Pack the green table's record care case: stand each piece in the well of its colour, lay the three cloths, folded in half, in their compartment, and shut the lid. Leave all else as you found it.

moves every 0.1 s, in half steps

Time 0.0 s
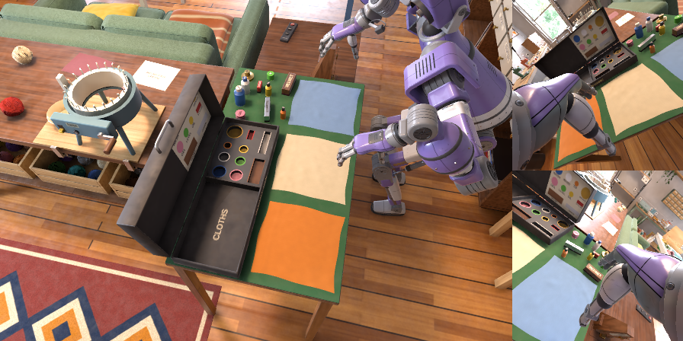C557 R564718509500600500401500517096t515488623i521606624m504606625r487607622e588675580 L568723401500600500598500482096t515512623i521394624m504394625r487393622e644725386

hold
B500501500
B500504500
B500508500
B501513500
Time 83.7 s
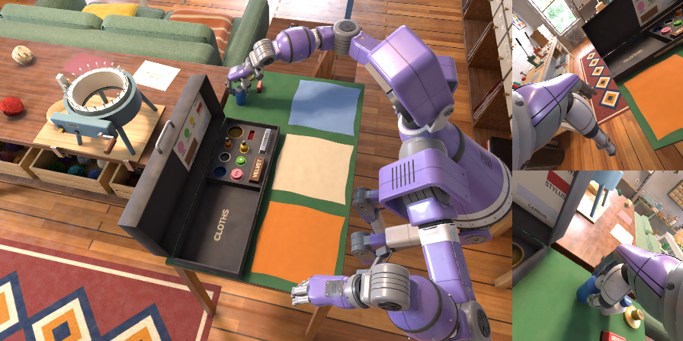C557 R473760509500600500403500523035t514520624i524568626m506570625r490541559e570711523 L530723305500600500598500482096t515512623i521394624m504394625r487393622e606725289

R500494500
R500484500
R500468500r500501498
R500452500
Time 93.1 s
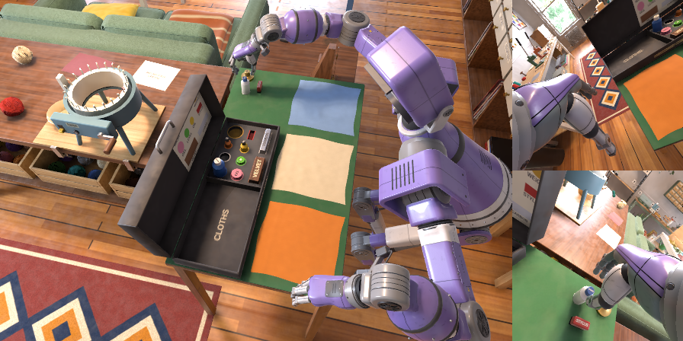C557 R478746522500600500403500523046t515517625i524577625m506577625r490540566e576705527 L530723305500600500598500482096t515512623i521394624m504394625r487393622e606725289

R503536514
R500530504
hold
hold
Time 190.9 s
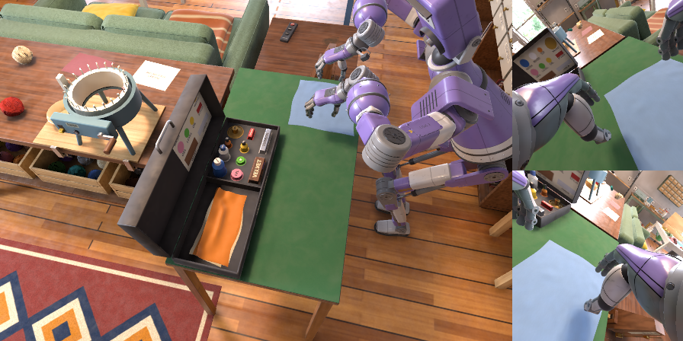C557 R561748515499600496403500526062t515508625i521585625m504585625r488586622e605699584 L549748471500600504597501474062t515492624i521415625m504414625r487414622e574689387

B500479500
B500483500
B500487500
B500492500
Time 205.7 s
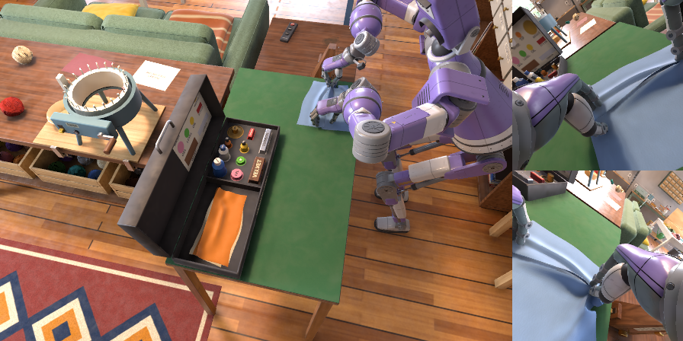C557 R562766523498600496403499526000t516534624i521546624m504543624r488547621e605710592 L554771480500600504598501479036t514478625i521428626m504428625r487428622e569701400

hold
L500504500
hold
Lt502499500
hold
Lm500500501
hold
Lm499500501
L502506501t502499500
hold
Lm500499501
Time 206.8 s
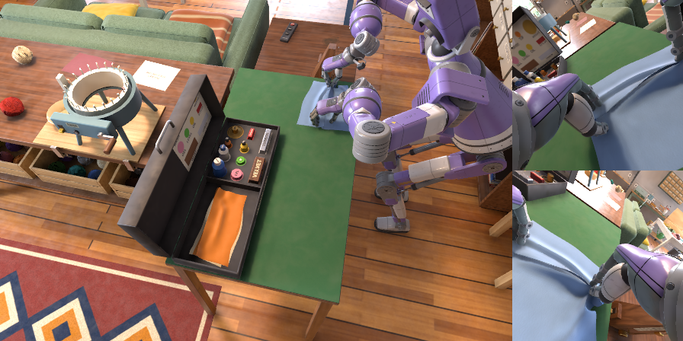C557 R562766523498600496403499526000t516534624i521546624m504543624r488547621e605710592 L554771480500600505598501479035t516478625i521428626m504429625r487428622e570701400

hold
L501508498t501500500m500498501
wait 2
Lt500495500i500506500m500505500r500505500
Lt499495500
L503506499i500507500r500506500
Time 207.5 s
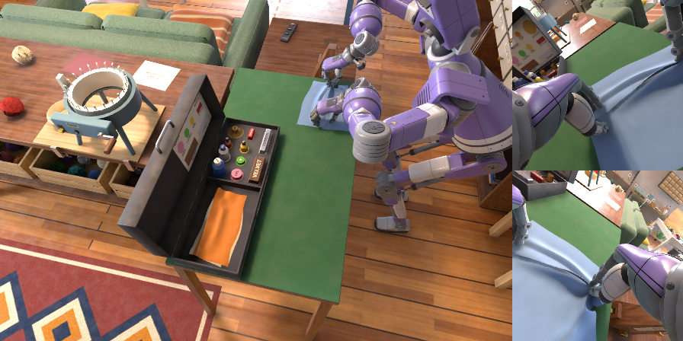C557 R562766523498600496403499526000t516534624i521546624m504543624r488547621e605710592 L554771480500600505598501479030t515477625i521433626m504431625r487432622e570701400

Lt499498500i500507500m500505500r500506500
Li500506500m500505500r500506500
Li500507500m500505500r500506500
Li500507500m500505500r500506500
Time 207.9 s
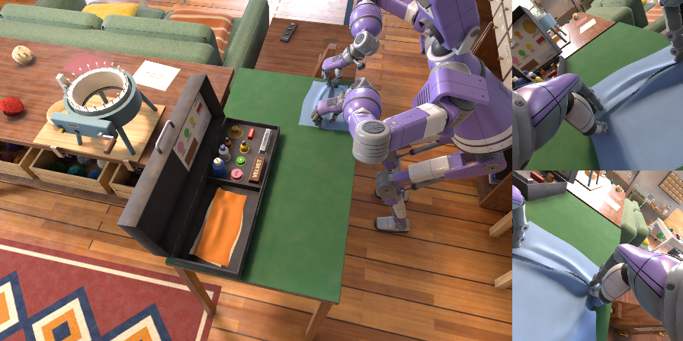C557 R562766523498600496403499526000t516534624i521546624m504543624r488547621e605710592 L554771480501600505598501479024t515477625i521440626m504436625r487439622e570701400

L501508498i500507499m500505500r500506500
L501508498i500508499m500505500r500506500
Li500504499m500505500r500506500
Lm500505500r500506500
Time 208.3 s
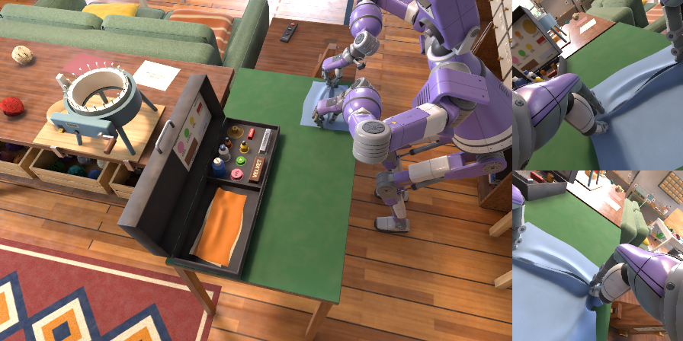C557 R562766523498600496403499526000t516534624i521546624m504543624r488547621e605710592 L554771480500600505598501479018t515477625i521446626m504441625r487446622e570701400

Lm500505500r500506500
Lm500505500r500506500
Lm500505500
Lm500505500
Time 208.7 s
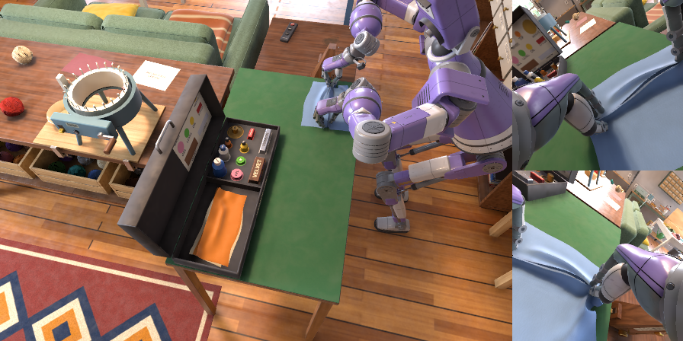C557 R562766523498600496403499526000t516534624i521546624m504543624r488547621e605710592 L554771480501600505598501479016t515477625i521446625m504447625r487453622e570701400

Lm500505500
Lm500505500
Lt500493499i500501500m501500500
Lt501479495i499509497m501503498
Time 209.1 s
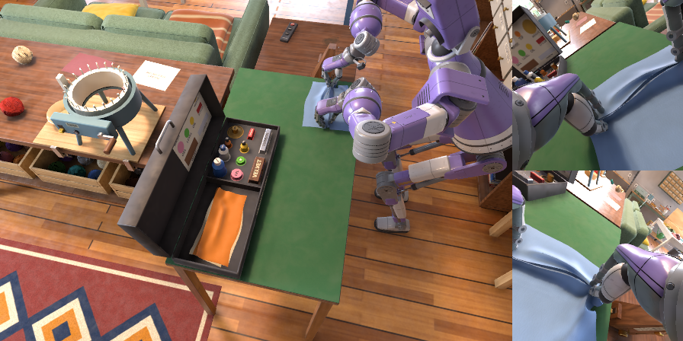C557 R562766523498600496403499526000t516534624i521546624m504543624r488547621e605710592 L554771480501600505598500479013t515476625i521446625m504451625r487453622e570701400

L501506498t503466489i498516493m501506496
Lt504461484i498519491m501509495
L500504500i499517491m500508496
L500506500i500519491m500508496
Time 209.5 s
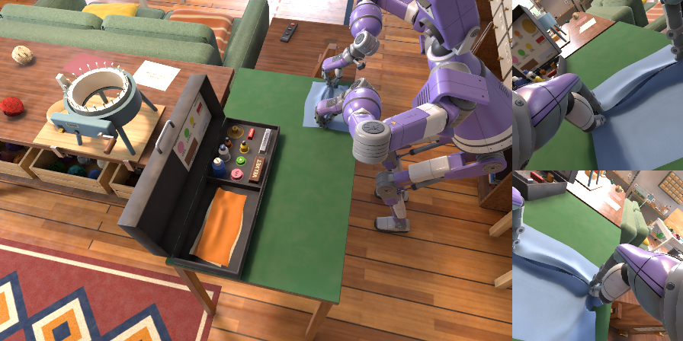C557 R562766523498600496403499526000t516534624i521546624m504543624r488547621e605710592 L554772480501600505598500479000t516464623i520449624m504453623r487453622e570701400

Lt503469485m500509496
Lt503468484i499521490m502509496
Li499521490
Lt504467484i499521490
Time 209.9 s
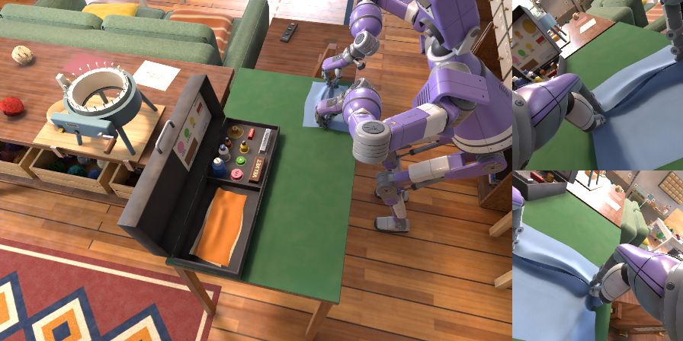C557 R562766523498600496403499526000t516534624i521546624m504543624r488547621e605710592 L554772480500600505598501479000t516464623i520450625m503456623r487453622e570701400

Lt504466484i499522490m502508496
hold
Lt504465483i498522489
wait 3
L502506501
hold
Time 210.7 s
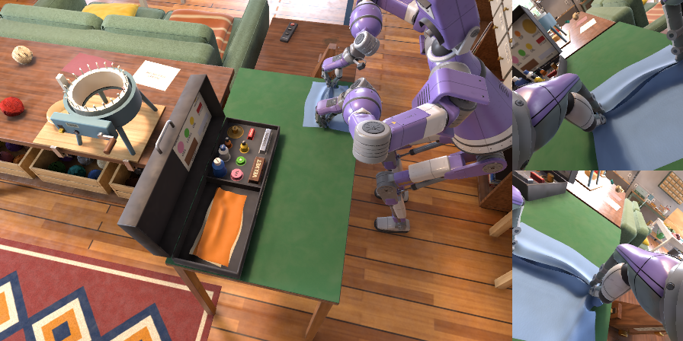C557 R562766523498600496403499526000t516534624i521546624m504543624r488547621e605710592 L554771480501600505598500479000t517464624i521451625m505455624r487453622e570701400

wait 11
R500498500 L502504501
R500494500 L502500501
R500490500 L500494500
R500486500 L500488500
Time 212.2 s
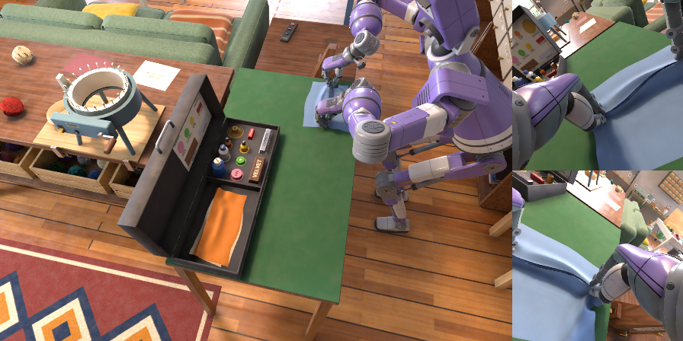C557 R562765523498600496403499526000t516534624i521546624m504543624r488547621e605709592 L554771480501600505598500479000t517464624i521451625m505455624r487453622e570701400

R500484500 L501482498
R500482500i497480489 L501478498
R500478500 L500472500
R500474500 L499470502
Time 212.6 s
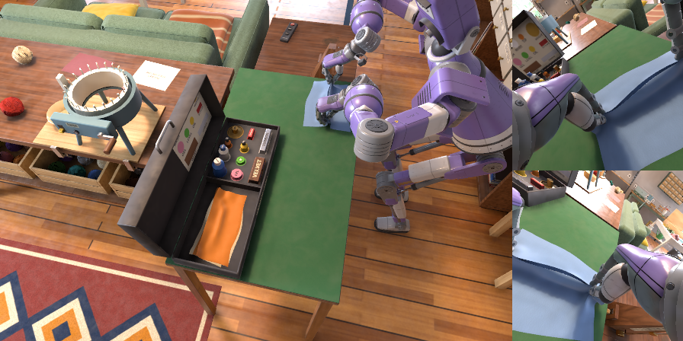C557 R562761523498600496403499526000t516534624i521546624m504543624r488547621e605707592 L554766480501600505598500479000t517464624i521451625m505455624r487453622e570698400

R500472500 L499466502
R502472501 L500466500
R500470500 L498466499500502500500
R500470500 L497466501
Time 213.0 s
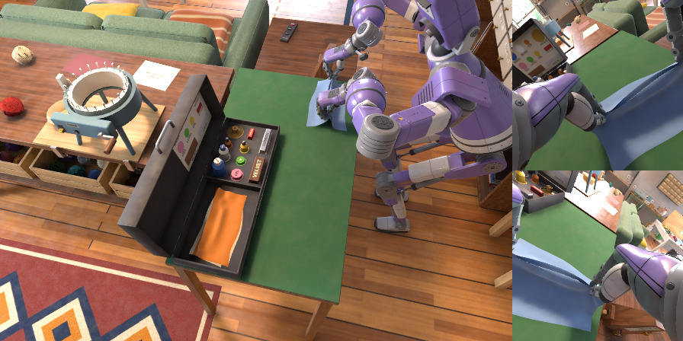C557 R563755523498600496403499526000t516534624i521546624m504543624r488547621e606704593 L554759480501600505598500478000t517464624i521451625m505455624r487453622e572693399

R500470500 L497464501
R502470501 L497464501499502502500e507486494
R502470501500498500500 L498466499
R500470500 L497466501
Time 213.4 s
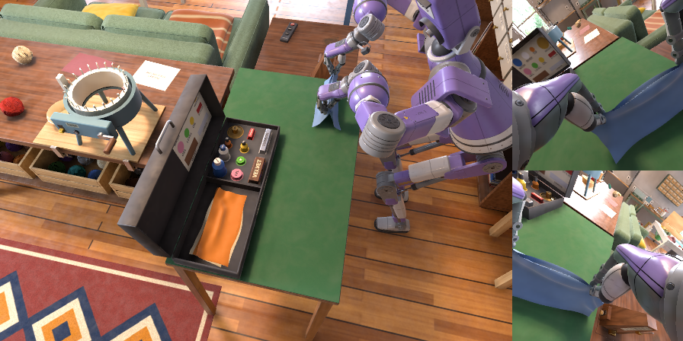C557 R563749523498600496403499525000t516534624i521546624m504543624r488547621e606701593 L554752480500600505597501477000t517464624i521451625m505455624r487453622e574690398

R500470500 L496464500
R500470500 L497466501498502499500
R500468500 L498466499
R500470500 L497466501500502500500
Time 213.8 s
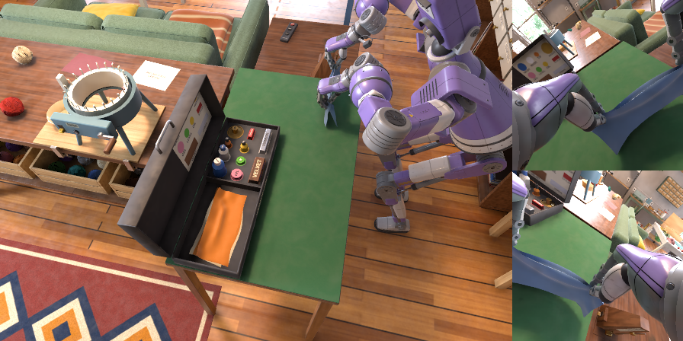C557 R563742523498600496403499525000t516534624i521546624m504543624r488547621e607698593 L553745480500600504597501476000t517464624i521451625m505455624r487453622e575686397

R500474500 L497468501
R500476500 L497470501
R500480500e503482497 L498476499
R500482500 L498480499
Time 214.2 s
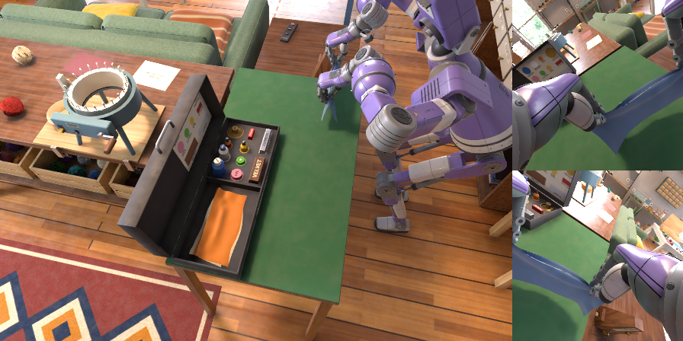C557 R563737523498600496403499525000t516534624i521546624m504543624r488547621e607695592 L553739480500600504597501476000t517464624i521451625m505455624r487453622e577683396

R500486500 L500484500
R500490500 L500490500500502500500
hold
L498498499
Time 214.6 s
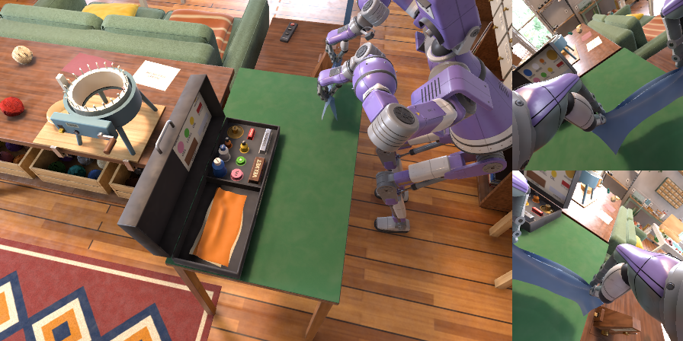C557 R563735523498600496403499525000t516534624i521546624m504543624r488547621e608693592 L553736480500600504597501475000t517464624i521451625m505455624r487453622e578682396

hold
hold
hold
hold
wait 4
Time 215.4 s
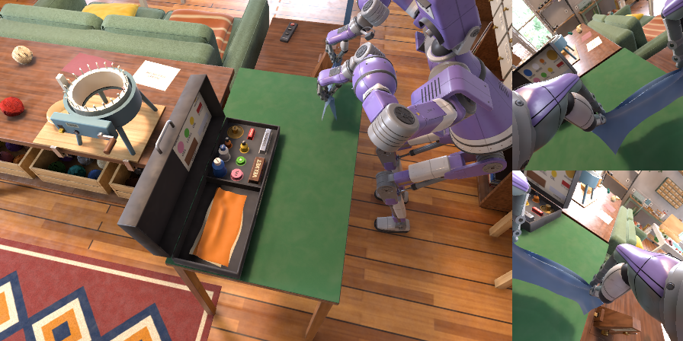C557 R563735523498600496403499525000t516534624i521546624m503543624r488547621e608693592 L552736480500600504597501475000t517464624i521451625m505455624r487453622e578682396

B500504500
B501509500
B501514500
B501519500
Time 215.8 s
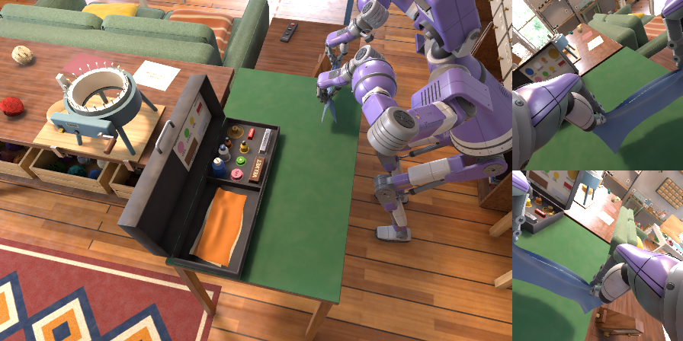C557 R562735519498600496403499525000t516534624i521546624m503543624r488547621e607693589 L551736476500600504597501475000t517464624i521451625m505455624r487453622e577682393

B501524500
B502528500
B502531500
B502534500
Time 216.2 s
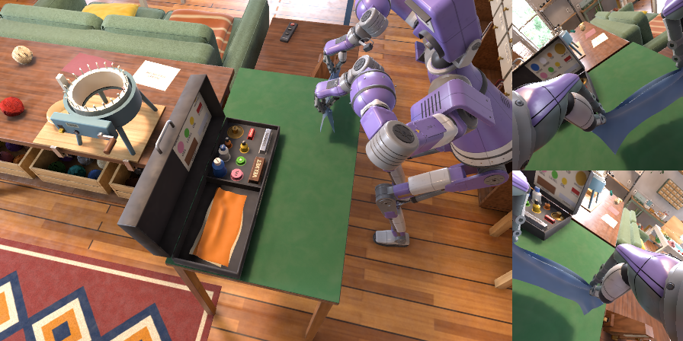C557 R559735508498600496403499525000t516534624i521546624m503543624r488547621e604693578 L548736465500600504597501475000t517464624i521451625m505455624r487453622e574682382

B503537500
B503538500
B503538500
B502538500
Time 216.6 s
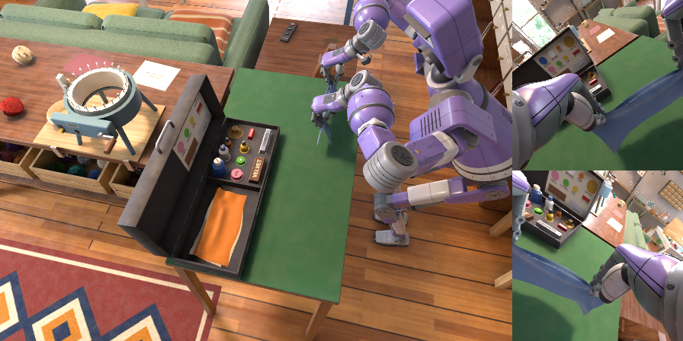C557 R555735492498600496403499525000t516534624i521546624m503543624r488547621e600693563 L544736449500600504597501475000t517464624i521451625m505455624r487453622e570682367

B502537500
B502536500
B502534500
B502531500
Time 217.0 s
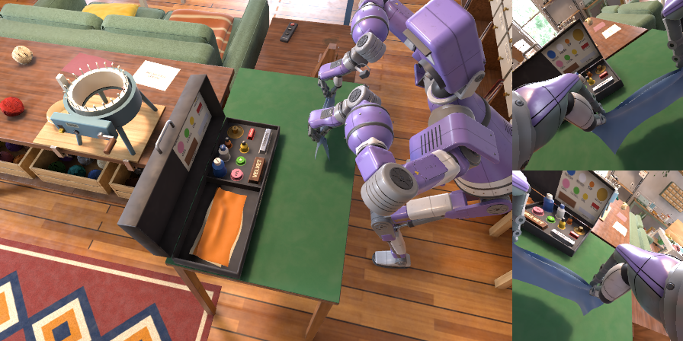C557 R551735478498600496403499525000t516534624i521546624m503543624r488547621e597693548 L541736435500600504597501475000t517464624i521451625m505455624r487453622e567682352

B502527500
B502523500
B501518500
L501500503 B501513500
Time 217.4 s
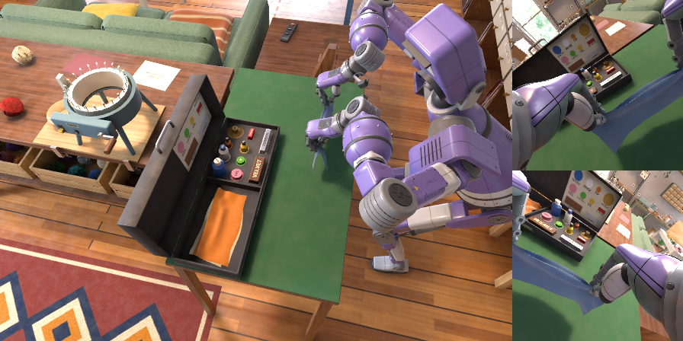C557 R549735469498600496403499525000t516534624i521546624m503543624r488547621e594693539 L539736426500600504597501475000t517464624i521451625m505455624r487453622e564682343

B501509499
hold
B501504500
R501500503 B502508501
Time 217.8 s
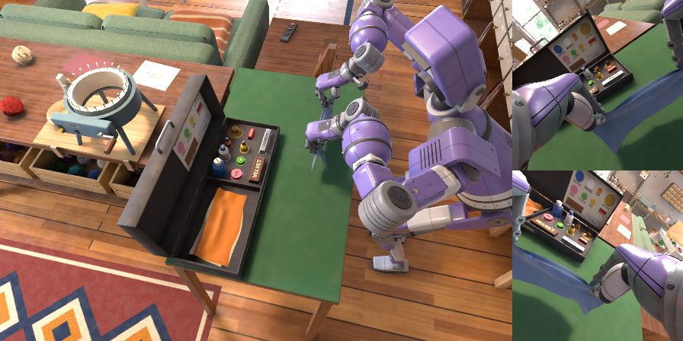C557 R549735467498600496403499525000t516534624i521546624m503543624r488547621e594693536 L538736425500600504597501475000t517464624i521451625m505455624r487453622e564682340

B505514500
B507520500
B509526500
B510530500
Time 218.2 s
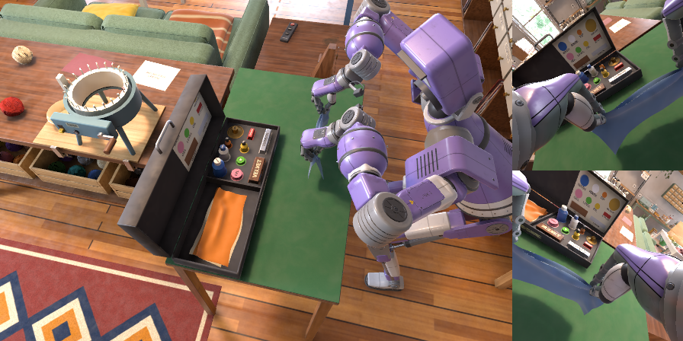C557 R544735459498600496403499525000t516534624i521546624m503543624r488547621e590693529 L534736416500600504597501475000t517464624i521451625m505455624r487453622e560681333

B511533500
B512535500
B513537500
B513537499
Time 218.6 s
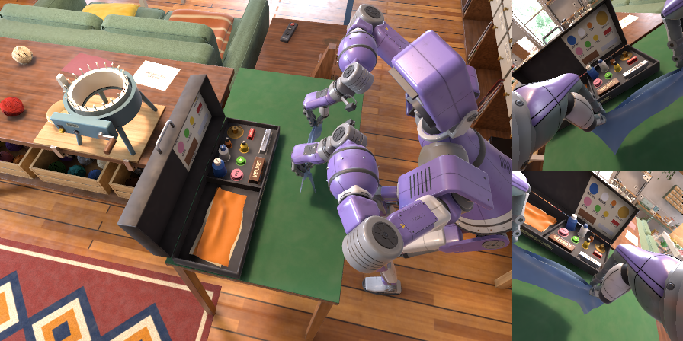C557 R536735445498600496403499525000t516534624i521546624m503543624r488547621e582693516 L526736402500600504597501475000t517464624i521451625m505455624r487453622e552681320

B513536500
B513536500
B512534500
B510531500
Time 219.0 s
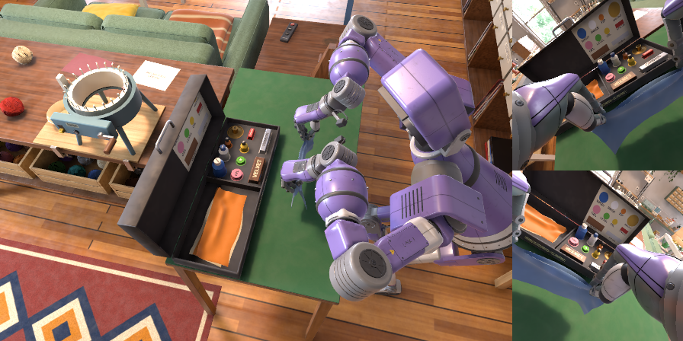C557 R528735432498600496403499525000t516534624i521546624m503543624r488547621e574693502 L518736389500600504597501475000t517464624i521451625m505455624r487453622e544682306

B509526500
B508522500
B506517500
B504512500
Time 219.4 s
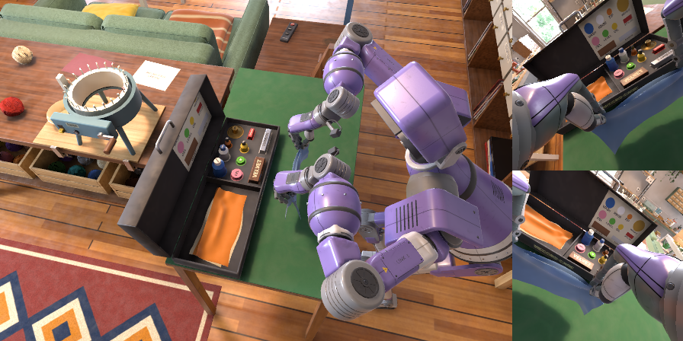C557 R524735424498600496403499525000t516534624i521546624m503543624r488547621e569693493 L513736381500600504597501475000t517464624i521451625m505455624r487453622e539682297

hold
hold
hold
hold
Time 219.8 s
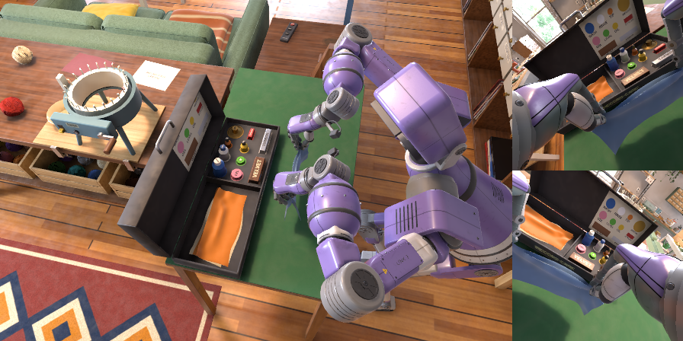C557 R524735423498600496403499525000t516534624i521546624m503543624r488547621e569693492 L513736381500600504597501475000t517464624i521451625m505455624r487453622e538682296

hold
hold
hold
hold
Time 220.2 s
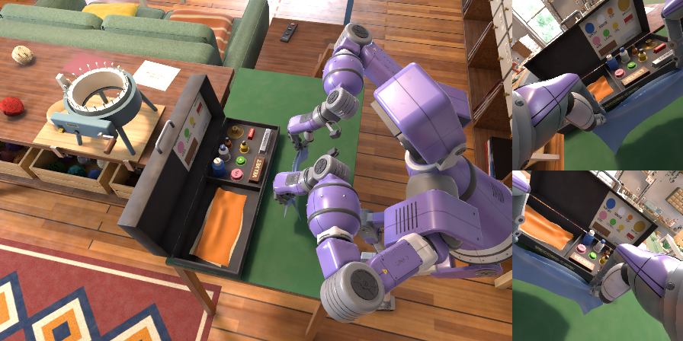C557 R524735423498600496403499525000t516534624i521546624m503543624r488547621e569693492 L513736380500600504597501475000t517464624i521451625m505455624r487453622e538682296

hold
R496500494 L496500494
R490500487 L490500487
R484502478 L484500478
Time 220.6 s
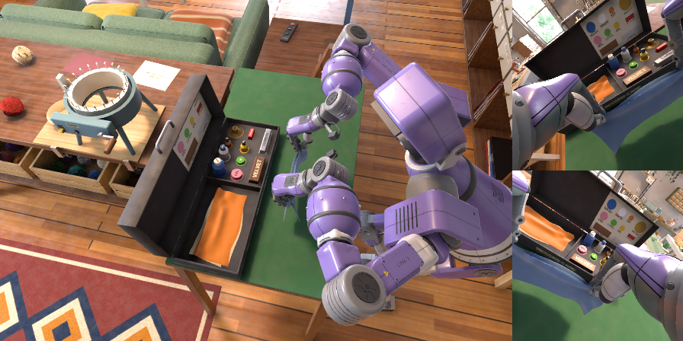C557 R522735421498600496403499525000t516534624i521546624m503543624r488547621e567693491 L512736378500600504597501475000t517464624i521451625m505455624r487453622e539682295

R481502470 L478502471
R475502463 L475502463
R469502456 L471502457
R464502452 L464500452
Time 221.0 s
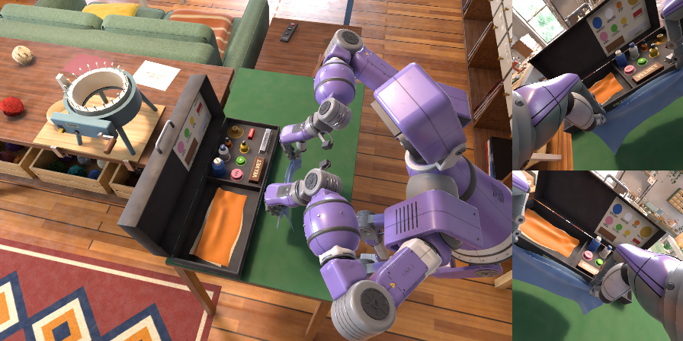C557 R517736413498600496403499525000t516534624i521546624m503543624r488547621e560692484 L506736371500600504597501475000t517464624i521451625m505455624r487453622e543685288

R462504446 L460502447
R462504446 L461502446e524530465
R462504446 L461502446
R462502446 L462502446
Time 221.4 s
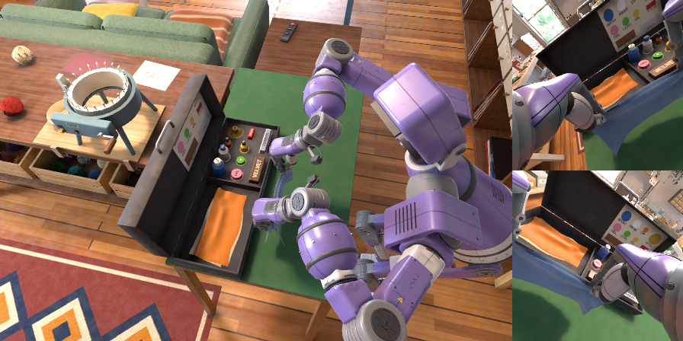C557 R509736402499600496403500525000t516534624i521546624m503543624r488547621e552692473 L498737359501600504597501475000t517464624i521451625m505455624r487453622e548690281

R462502446 L462502446
R465502450 L465502450
R469502456 L467500455
R474502465 L474500465
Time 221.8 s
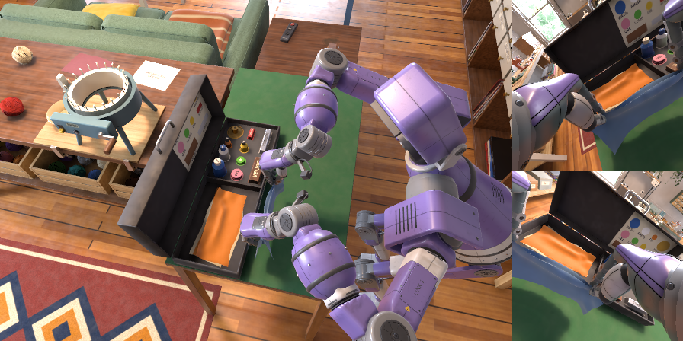C557 R502737392498600496403500525000t516534624i521546624m503543624r488547621e546692462 L491737349501600504597501475000t517464624i521451625m505455624r487453622e553693276

R480502471 L480500471
R484502478 L484500478
R488502484 L488500484500498500500
R495500491
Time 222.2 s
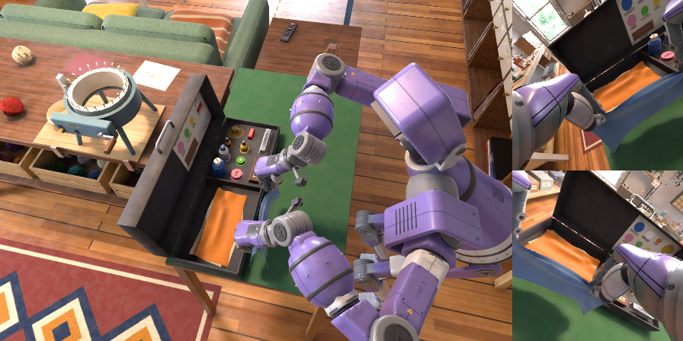C557 R499737388498600496403499525000t516534624i521546624m503543624r488547621e544692457 L488737345501600505597501475000t517464624i521451625m505455624r487453622e554694274

R499500497 L499500497
hold
hold
hold
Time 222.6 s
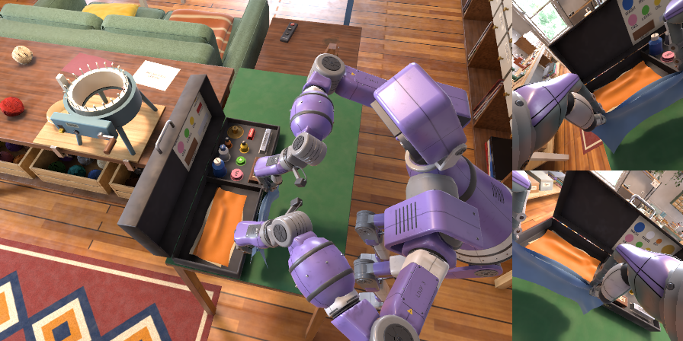C557 R499737388498600496403499525000t516534624i521546624m503543624r488547621e544692457 L488737345500600504597501476000t517464624i521451625m505455624r487453622e555695274

hold
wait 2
R496502500 L495502502
R490504502 L490506502
R486508503 L484508502
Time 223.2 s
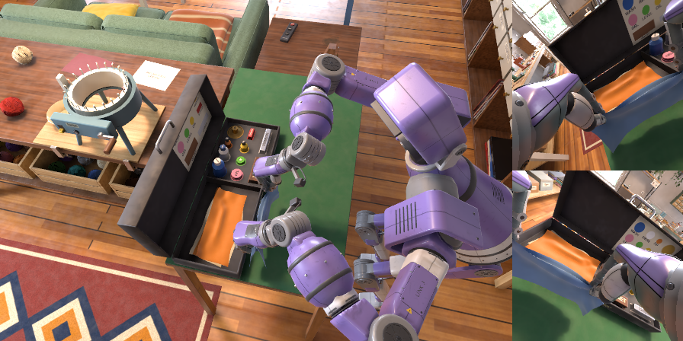C557 R498738388498600496403499525000t516534624i521546624m503543624r488547621e544693457 L487738345501600504597501476000t517464624i521451625m505455624r487453622e554694275

R481510505 L481510503
R477512503 L476512505
R474512504 L474514504
R472514503 L472514503
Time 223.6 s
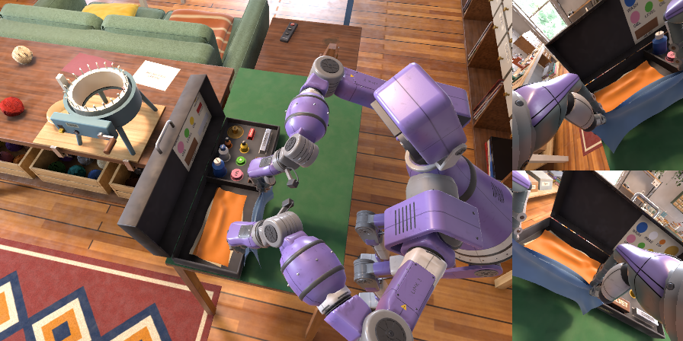C557 R493740389498600496403499525000t516534624i521546624m503543624r488547621e543694456 L482740346501600504597500476000t517464624i521451625m505455624r487453622e551694277

R472514503 L474512504
R474514504 L474512504e484508511
R474512504 L473512506
R474514504 L472514505
